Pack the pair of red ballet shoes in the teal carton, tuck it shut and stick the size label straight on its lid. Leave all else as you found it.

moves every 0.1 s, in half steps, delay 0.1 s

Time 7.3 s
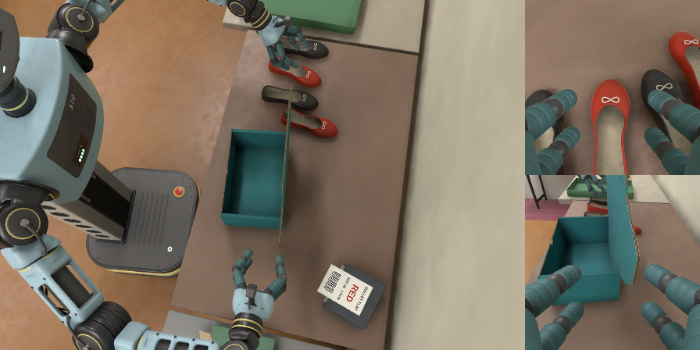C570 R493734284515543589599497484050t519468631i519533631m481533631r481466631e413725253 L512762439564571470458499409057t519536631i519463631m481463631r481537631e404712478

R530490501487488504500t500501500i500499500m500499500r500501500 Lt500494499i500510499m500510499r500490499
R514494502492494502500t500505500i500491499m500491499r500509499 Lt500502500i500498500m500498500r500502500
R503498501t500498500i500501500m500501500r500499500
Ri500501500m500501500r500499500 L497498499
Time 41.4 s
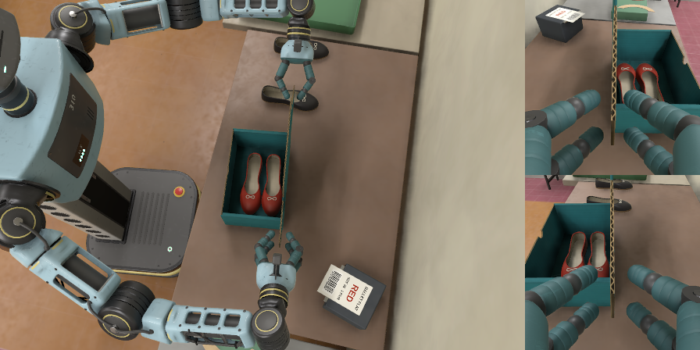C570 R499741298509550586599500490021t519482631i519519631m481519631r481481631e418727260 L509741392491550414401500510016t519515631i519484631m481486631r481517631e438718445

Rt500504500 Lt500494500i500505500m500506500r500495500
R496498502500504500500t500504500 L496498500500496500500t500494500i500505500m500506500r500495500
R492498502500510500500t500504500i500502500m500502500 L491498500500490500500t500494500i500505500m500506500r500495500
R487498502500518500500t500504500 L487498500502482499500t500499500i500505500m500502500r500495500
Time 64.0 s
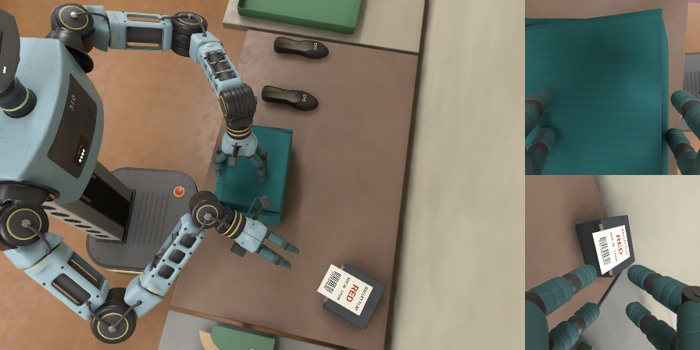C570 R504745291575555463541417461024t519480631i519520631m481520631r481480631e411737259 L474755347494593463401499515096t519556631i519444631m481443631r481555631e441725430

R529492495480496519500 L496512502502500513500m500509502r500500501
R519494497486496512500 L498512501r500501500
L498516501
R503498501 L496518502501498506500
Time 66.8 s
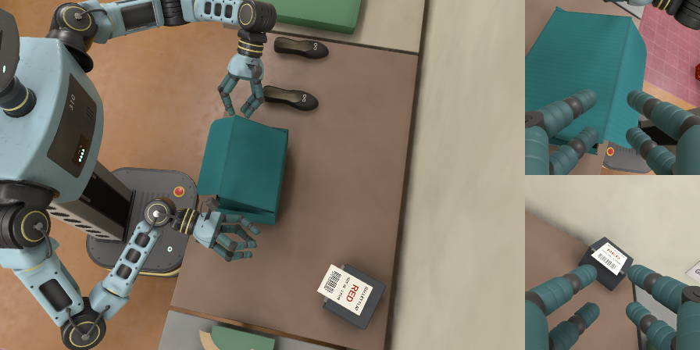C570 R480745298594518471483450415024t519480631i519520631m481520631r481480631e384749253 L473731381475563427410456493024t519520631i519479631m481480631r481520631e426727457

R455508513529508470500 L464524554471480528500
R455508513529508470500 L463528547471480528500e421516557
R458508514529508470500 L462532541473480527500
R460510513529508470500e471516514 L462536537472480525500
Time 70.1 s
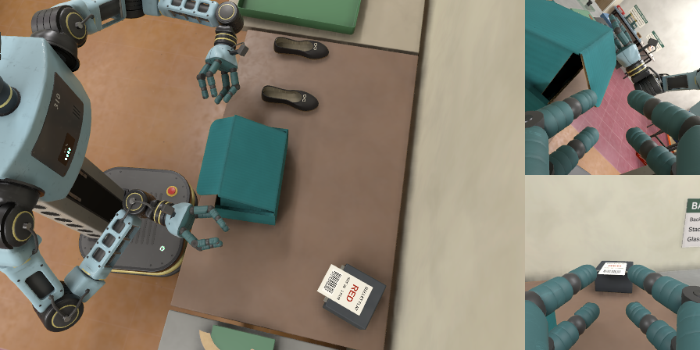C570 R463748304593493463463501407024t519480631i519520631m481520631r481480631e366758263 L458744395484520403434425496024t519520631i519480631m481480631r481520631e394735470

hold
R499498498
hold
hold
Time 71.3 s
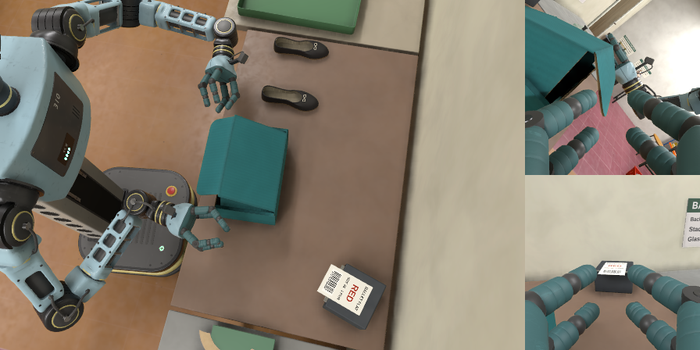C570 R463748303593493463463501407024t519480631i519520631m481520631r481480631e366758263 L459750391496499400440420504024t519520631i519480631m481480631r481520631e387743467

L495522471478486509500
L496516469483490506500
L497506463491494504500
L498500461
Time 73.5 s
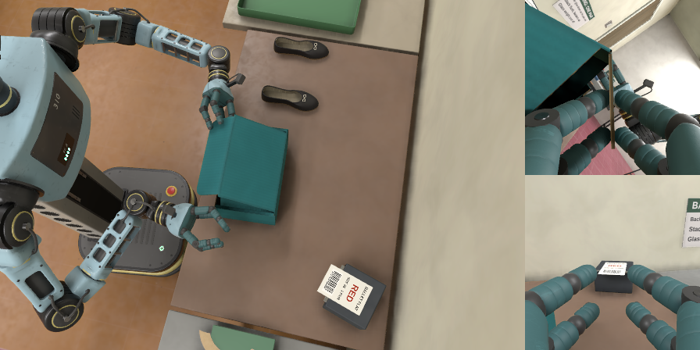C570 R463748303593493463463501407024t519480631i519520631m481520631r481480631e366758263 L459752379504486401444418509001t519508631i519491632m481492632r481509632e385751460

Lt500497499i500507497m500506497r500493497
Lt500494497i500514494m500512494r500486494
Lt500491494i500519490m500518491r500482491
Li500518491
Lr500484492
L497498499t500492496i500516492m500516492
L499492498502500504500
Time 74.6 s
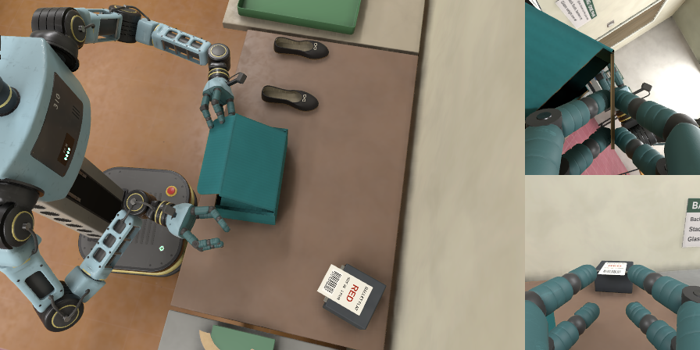C570 R463748303593493463463501407024t519480631i519520631m481520631r481480631e366758263 L460748378505488401451413508000t519507630i519493631m481493631r481507631e386749461

L518446496506500535500
L522442496507500537500
L526442494507498537500e536460522
L530444494505498538500e539460516
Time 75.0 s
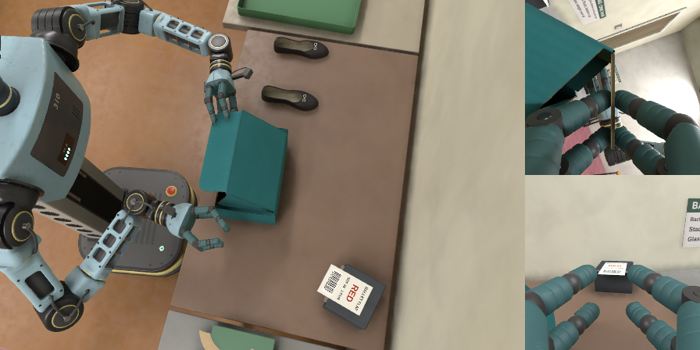C570 R463748303593493463463501407024t519480631i519520631m481520631r481480631e366758263 L464739378507494400471404504000t519507630i519493631m481493631r481507631e391743466

L532448493505500538500
L532452493506500535500
L529460495506500530500
L522470496504498522500
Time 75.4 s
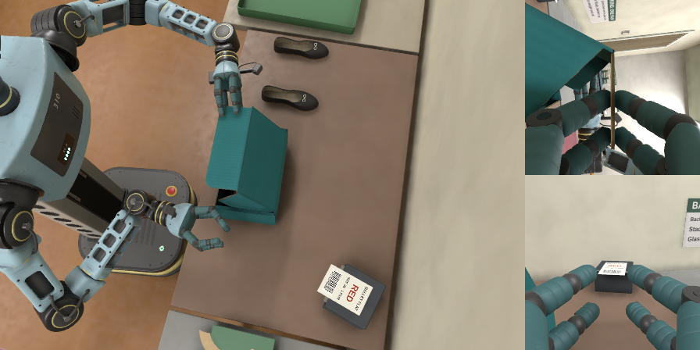C570 R463748303593493463463501407024t519480631i519520631m481520631r481480631e366758263 L470730377508499400494400501000t519507630i519493631m481493631r481507631e398737467

L514478497503498514500
hold
hold
hold
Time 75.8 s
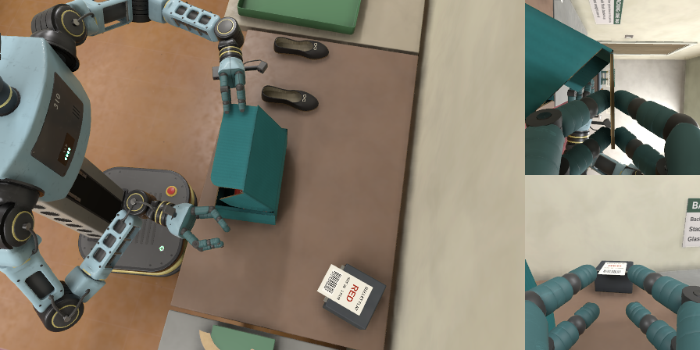C570 R463748303593493463463501407024t519480631i519520631m481520631r481480631e366758263 L472728376509500400500400500000t519507630i519493631m481494631r481507631e400735467

hold
R492500506501498502500t500496500i500504500m500505500r500495500
R484500513502496504500
R474502524501494506500
R464504536503490510500
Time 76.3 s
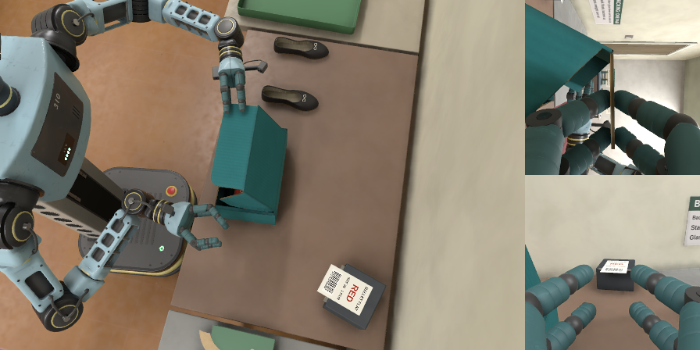C570 R461749306594495465465500406031t519476631i519524631m481524631r481476631e364758263 L472728376509500400500400500000t519507630i519493631m481494631r481507631e400735467

R459506547504488512500
R460506554502484513500
R469506558501484511500
R482506558501482506500
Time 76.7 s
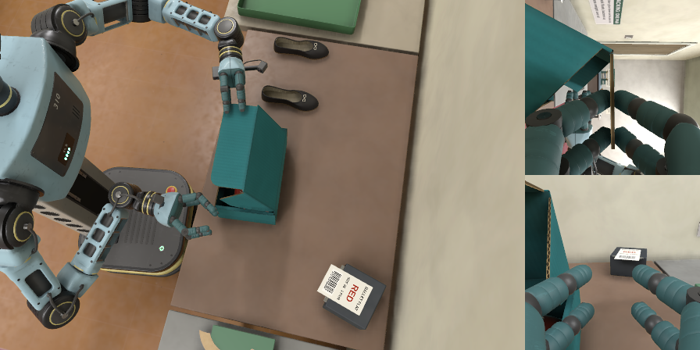C570 R454750315596503473473499404032t519476631i519524631m481525631r481476631e362759265 L472728376509500400500400500000t519507630i519493631m481494631r481507631e400735467

R494506555502484504500e512508514
R501504547501486502500
R504502534500490500500
R503500523500492500500
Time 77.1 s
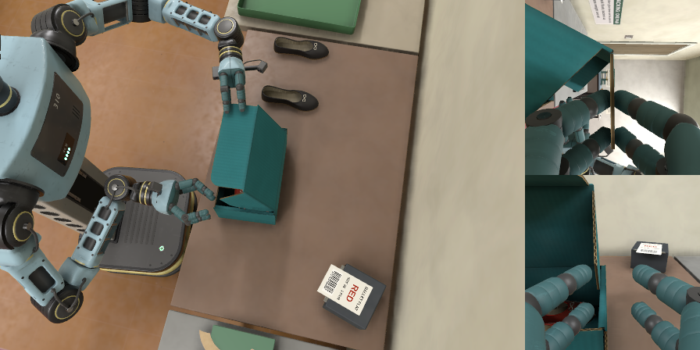C570 R454751324598504482482499402032t519476631i519524631m481525631r481476631e363761268 L472728376509500400500400500000t519507630i519493631m481494631r481507631e400735467

R501500511
hold
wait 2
R502498499t500505500i500496500m500495500r500504500
R508500498
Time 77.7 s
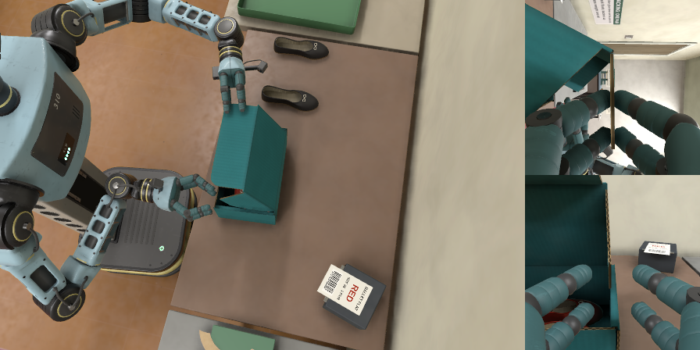C570 R454751326599504484484499401032t519476631i519524631m481525631r481476631e364761269 L472728376509500400500400500000t519507630i519493631m481494631r481507631e400735467

R517500498t500505500i500496500m500495500r500504500
R525502496t500505500i500496500m500495500r500504500
R533504495500498500500t500505500i500496500m500495500r500504500
R538504495t500505500i500496500m500495500r500504500
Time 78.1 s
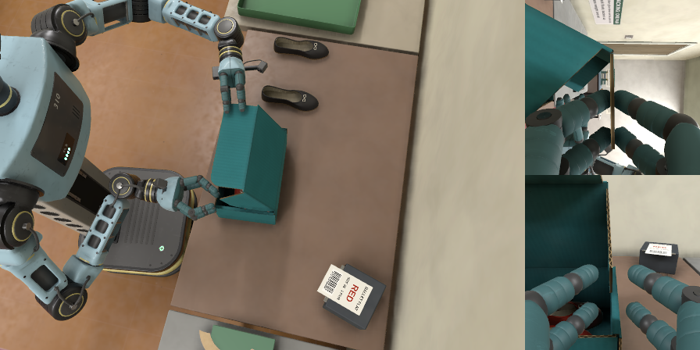C570 R458751325599504484484499401020t519483631i519519631m481518631r481480631e366761269 L472728376509500400500400500000t519507630i519493631m481494631r481507631e400735467

R541504493502498499500t500505500i500496500m500495500r500504500
R542502495502498499500t500505500i500496500m500495500r500504500
R538502495t500505500i500496500m500495500r500504500e526496498
R531502496500498500500t500505500i500496500m500495500r500504500
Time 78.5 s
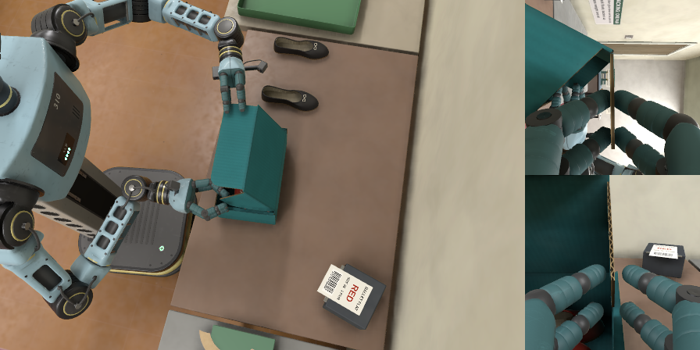C570 R466752325599504485485500401010t519489631i519515631m481513631r481485631e370761270 L472728376509500400500400500000t519507630i519493631m481494631r481507631e400735467

R522502496500498500500t500505500i500496500m500495500r500504500
R516500496t500505500i500496500m500495500r500504500
Rt499500500i500496501m500500499r500504501
Ri500496500m500500499r500504500
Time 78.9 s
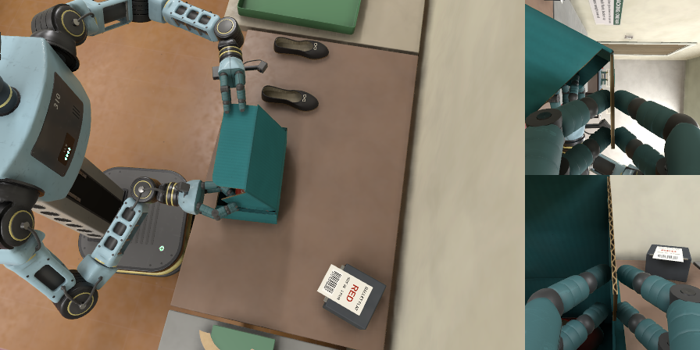C570 R470753324599504486486500401001t519493632i519510631m481509632r481489631e373760270 L472728376509500400500400500000t519507630i519493631m481493631r481507631e400735467

Rt500499499i500495500r500505500
Rt500502499i500498499m500498499r500501499
Rt500508497i500492496m500491496r500507496
Rt500512495i500486493m500484493r500514493
Rt500514494i500482490m500481491r500518491
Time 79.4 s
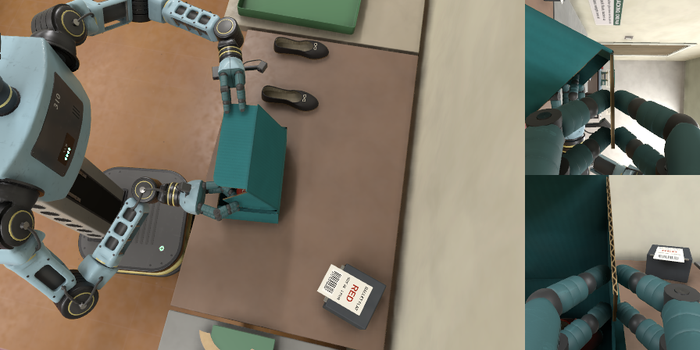C570 R471753324599504486486500401000t518493631i519507631m481508630r481494630e373760270 L473728376509500400500400500000t519507630i519493631m481494631r481507631e400735467

Rt500513494 L497498499500502500500
Rr500516492
hold
Lt500494498i500511495m500513494r500487494
Lt500498499i500504498m500504498r500496498
Lt500501500i500499500m500499500r500501500
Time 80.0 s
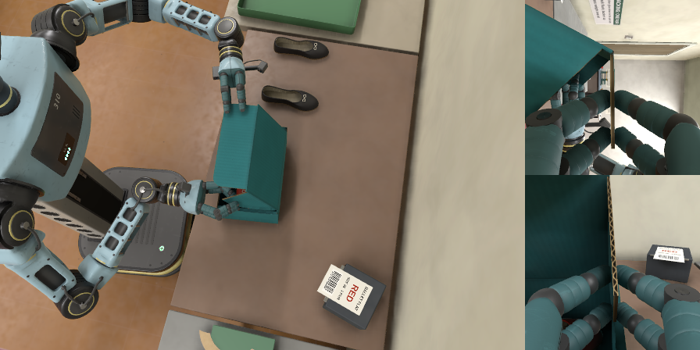C570 R471753324599504486486500401000t518494631i519507631m481508630r481494630e373760270 L473728376509500400500400500000t519508630i519492631m481492631r481509631e400735467

Lt500503500i500497500m500497500r500503500
Lt500505500i500495500m500495500r500505500
Lt500518500i500482499m500482499r500517499
Lt500528501i500472500m500472500r500527500
Lt500526501i500473500m500472500r500527500
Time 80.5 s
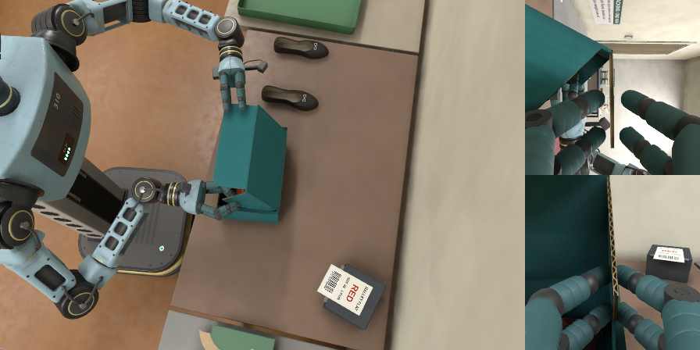C570 R471753324599504486486500401000t518494631i519507631m481508630r481494630e373760270 L472728376508500400500400500032t519525631i519477631m481477631r481523631e400735467

hold
Li500489499m500491499
Li500491499
hold
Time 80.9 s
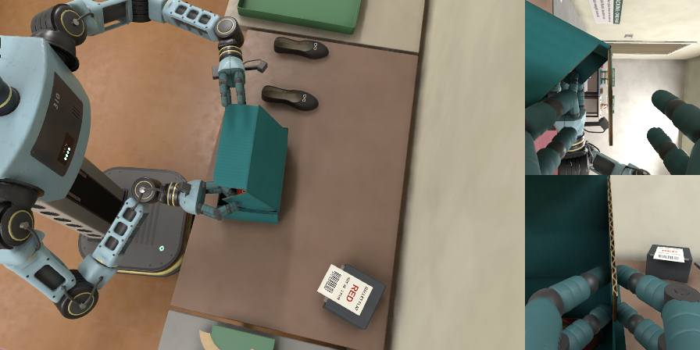C570 R471753324599504486486500401000t518494631i519507630m481508630r481494630e373760270 L472728376508500400500400500062t519540631i519462631m481460631r481540631e400735467

Li500493500
L499500503i500493500
L497500508t500501500
L496498520
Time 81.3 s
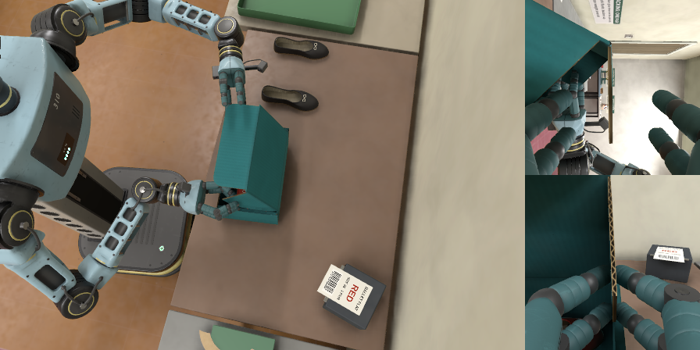C570 R471753324599504486486500401000t518494631i519507630m481508630r481494630e373760270 L472728377508500400500400500067t519540631i519458631m481459631r481541631e400735467

L496498531
L496496540
L496494545501502497500i500503500e486502507
L496492538505504493500i500504500e491502504
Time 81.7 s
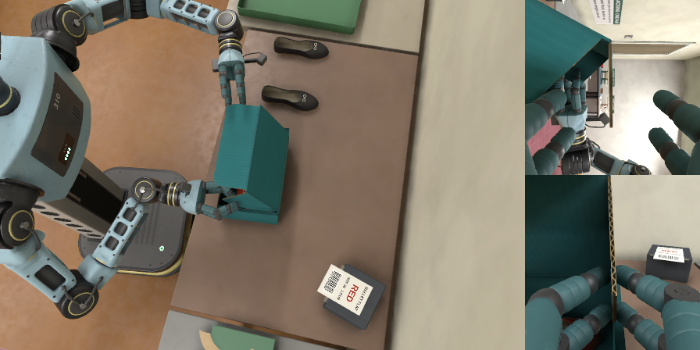C570 R471753324599504486486500401000t518494631i519507630m481508630r481494630e373761270 L472727384508500400500400500070t519541631i519455631m481459631r481541631e397734469

L496490529509506487500
L498486514514508479500
L500484504519510475500
L501482497522512469500i500501500
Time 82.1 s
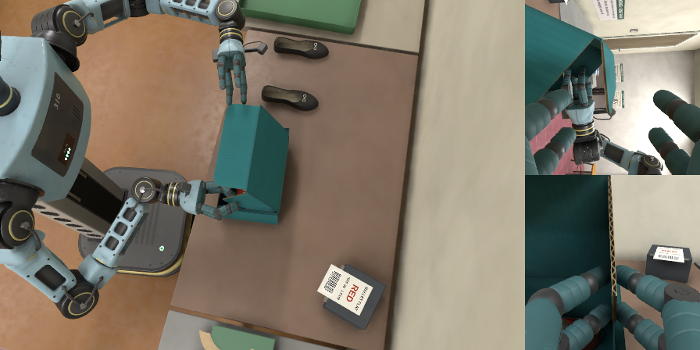C570 R471753324599504486486500401000t518494631i519507630m481508630r481494630e373761270 L472725388504508400489401492067t519541631i519458631m481459631r481541631e399732470

L499482494523514466500
L499480494525514465500
L499480494525514465500
L498480492527516464500
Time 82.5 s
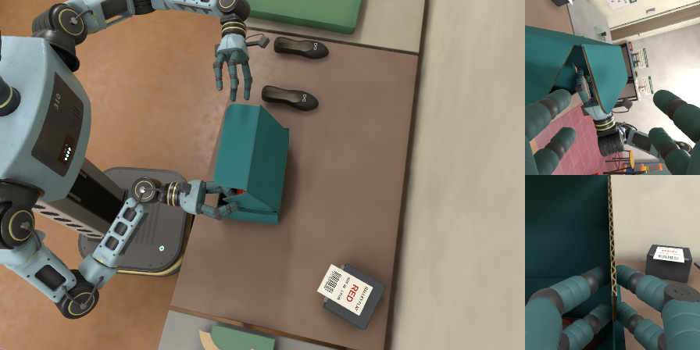C570 R471753324599504486486500401000t518494631i519507630m481508630r481494630e373761270 L472723387499523403467408479067t519541631i519458631m481459631r481541631e404729469

Rt500512494m500481490r500515492 L497480490527516464500
L498480487525516465500
L498482487525516465500
L498482487525516465500
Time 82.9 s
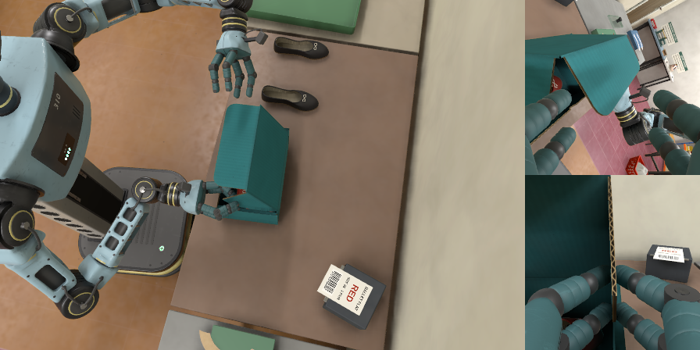C570 R471753324599504486486500401000t518494631i519507630m481508630r481494630e373761270 L472720385496539408446422469067t519541631i519458631m481459631r481541631e410725467

L496482487525516465500
L495482485525516465500
L496482482525516465500
L496482479525516465500
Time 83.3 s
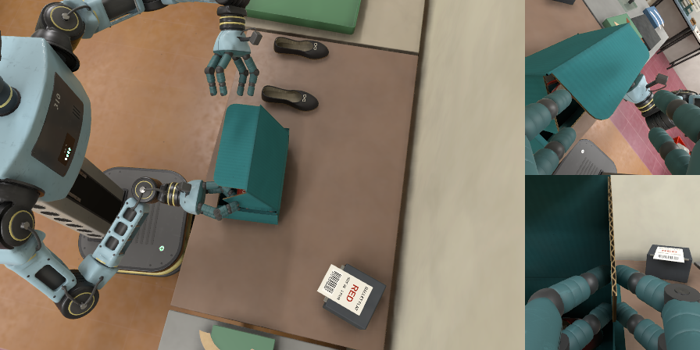C570 R471753324599504486486500401000t518494631i519507630m481508630r481494630e373761270 L472717383497554416427441465067t519541631i519458631m481459631r481541631e415721464

L496484478525516465500
L496486478524516463500
L495486476522518464500
L496486473522518464500
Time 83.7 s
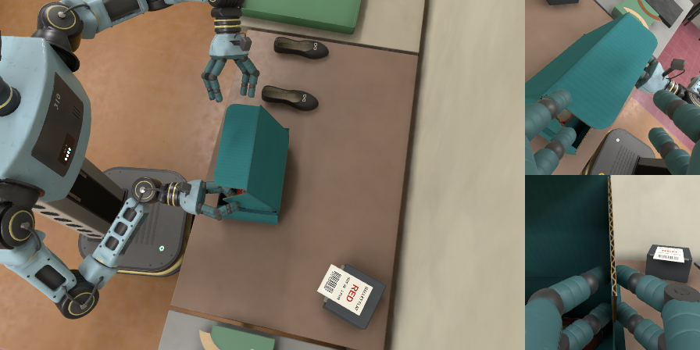C570 R471753324599504486486500401000t518494631i519507630m481508630r481494630e373761270 L472715379502567425413464466067t519541631i519458631m481459631r481541631e419718461

L495488471523518466500
L496488469525516465500
L496490464524516463500
L496492462522518464500
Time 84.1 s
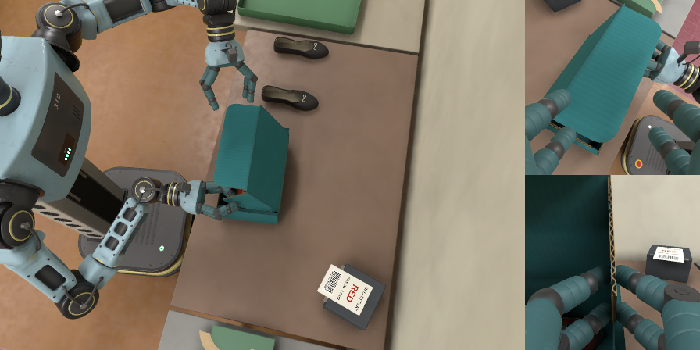C570 R471753324599504486486500401000t518494631i519507630m481508630r481494630e373761270 L472713374510576436405489472067t519541631i519458631m481459631r481541631e424714457

L496494460522518464500
L498494456522518464500
L499494453521518462500
L499496449520518463500
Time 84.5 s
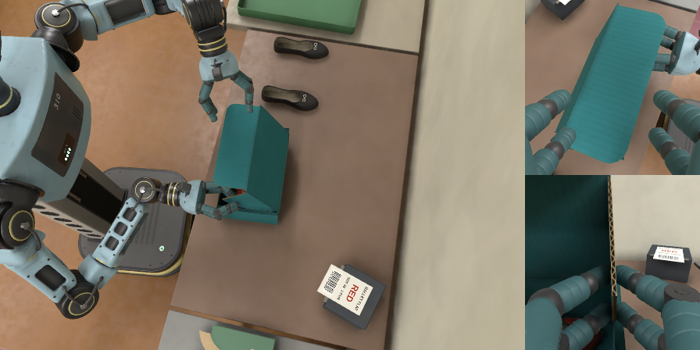C570 R471753324599504486486500401000t518494631i519507630m481508630r481494630e373761270 L472713367521581446402514484067t519541631i519458631m481459631r481541631e429711451

L499500445520518463500
L502502441520518463500
L502504436520518463500
L503506438519516466500
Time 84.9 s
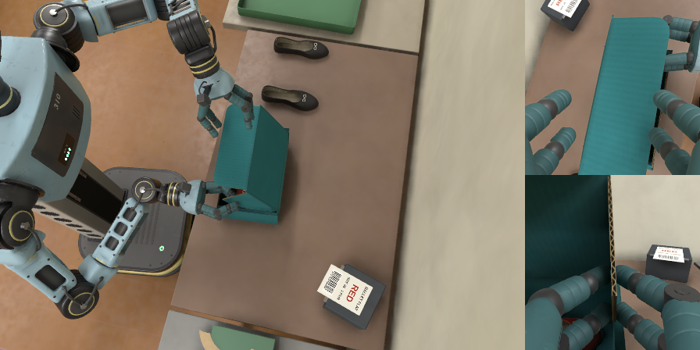C570 R471753324599504486486500401000t518494631i519507630m481508630r481494630e373761270 L473713356534582453407537498067t519541631i519458631m481459631r481541631e433708443

L504506445516514470500
L504504458512510479500
L501502470508508485500
L499500485
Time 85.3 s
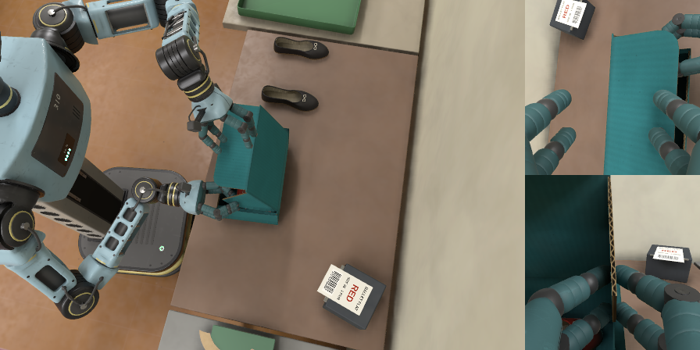C570 R471753324599504486486500401000t518494631i519507630m481508630r481494630e373761270 L475714348542580458414550509067t519541631i519459631m481459631r481541631e436706437

hold
L499500498499500498500
hold
hold
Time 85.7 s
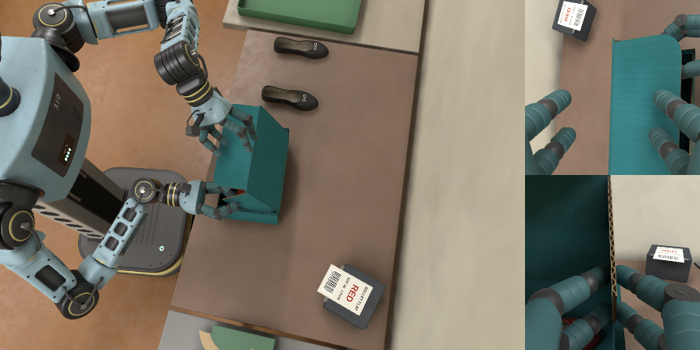C570 R471753324599504486486500401000t518494631i519507630m481508630r481494630e373761270 L475715347543579458415552510067t519541631i519459631m481459631r481541631e436706436

L498504501500500504500
L500512500502502508500
L504524498502502517500e502500495
L508536498503502523500
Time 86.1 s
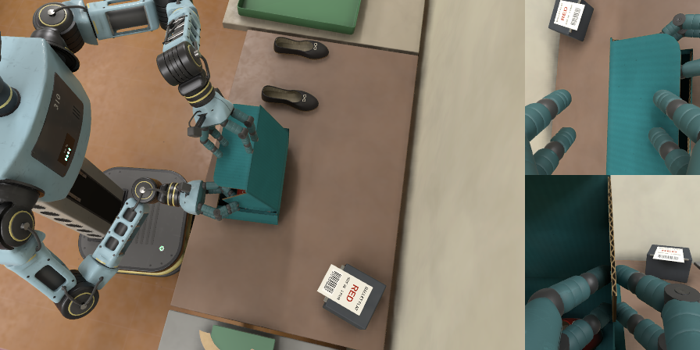C570 R471753324599504486486500401000t518494631i519507630m481508630r481494630e373761270 L475717347539582458413547511067t519541631i519459631m481459631r481541631e436707436

L513544498504502531500
L514550497506502539500
L514552497506502544500
L516552496507500546500
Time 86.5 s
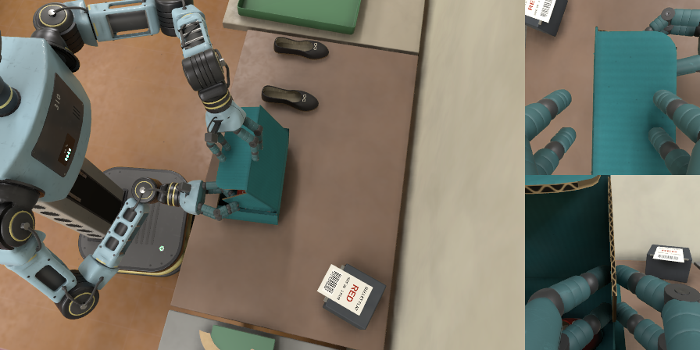C570 R471753324599504486486500401000t518494631i519507630m481508630r481494630e373761270 L478726346519590460404526513067t519541631i519459631m481459631r481541631e437708431

L519552497507500546500
L523552497506500544500r500500499
L525550496506500539500
L523544497505498533500
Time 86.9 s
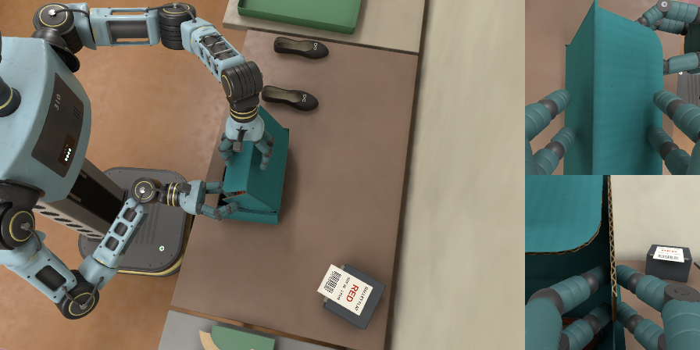C570 R471753324599504486486500401000t518494631i519507630m481508630r481494630e373761270 L481735346492593464401497514067t519541631i519459631m481459631r481540631e438709421

L517534498504498525500r500501500
L511524499502498517500
L504514500r500500501
L500506500501500502500
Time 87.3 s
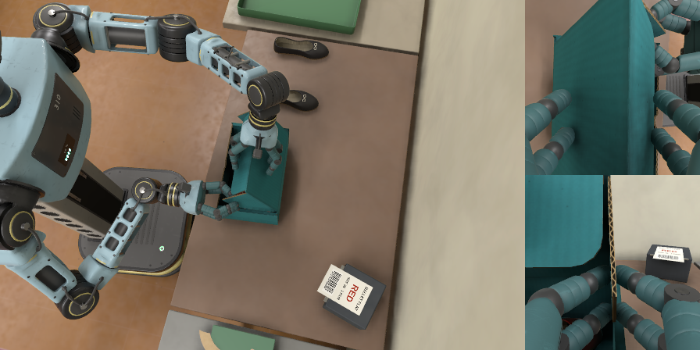C570 R471753324599504486486500401000t518494631i519507630m481508630r481494630e373761270 L484740346480591465402483513067t519541631i519459631m481458630r481542630e439708414

L500504500m500501501
hold
Rm500480489
Lr500497501
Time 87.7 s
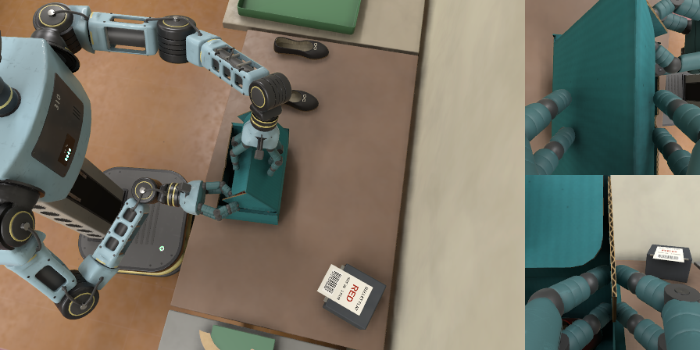C570 R471753324599504486486500401000t518494631i519507630m481508630r481494630e373761270 L484740346480592465402483513067t519541631i519459631m481459631r481543631e439707413

Rt500508496i500487494m500486493r500510495 Lt500496499i500505500r500499500
R498498501t500502499i500496498m500496498r500503499 L498502501499500498500
R495498503t500499500i500501500m500501500r500499500 L498502501498500496500t500499500i500502500m500502500r500498500
R484496504t500497500i500504500m500504500r500497500 L498502501498500492500t500498500i500506500m500508500r500492500
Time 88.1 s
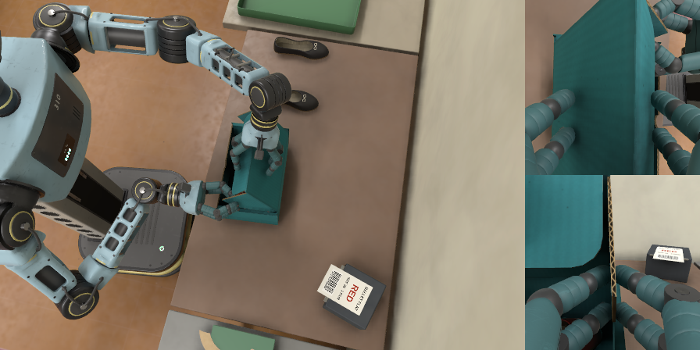C570 R470753324599504486486500401000t518492631i519508631m481509631r481493631e372761270 L484740346480592465402484513060t519539631i519462631m481459631r481543631e439708414

R471494505t500494500i500505500m500505500r500495500 L501502502497500490500t500496500i500507500m500510500r500490500
R453494510500502500500t500487500i500512500m500512500r500488500 L503502501499500489500t500494500i500509500m500510500r500488500
R440494510500506500500t500490500i500510500m500509500e472502503 L503502501497498490500
R436492503499508498500i500507500e471502501 L501502502498498492500m500508499
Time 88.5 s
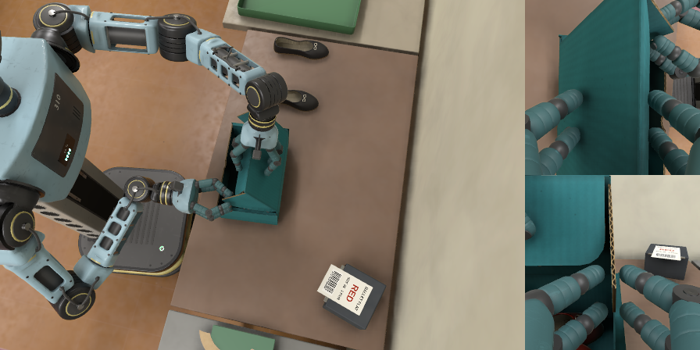C570 R463752325599504485485500401020t518481631i519518631m481518631r481484631e369761270 L485740345486592465401490513049t519535631i519470631m481465631r481537631e438709416

R444490490499512498500m500502500e472500498 L498500501498500492500m500506499r500494499
R461490471496514502500 L496502502498500492500i500500499r500496499
R479488454494516505500 L490506503498500487500t500501500i500498500m500503500r500499500
R498486443487512511500 L482514504497500481500t500502500i500496500m500501500r500501500
